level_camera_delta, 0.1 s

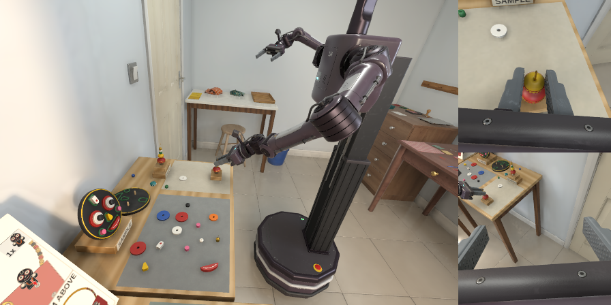R 224 79 1387, -68 47 -56, -64 -2 76, 110. L -7 485 801, -78 59 20, 25 0 97, 24. Base. Camera 566, 4 47 88, 100 -9 0

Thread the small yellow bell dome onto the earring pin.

R500500500 L500504501500500500477 B500500500
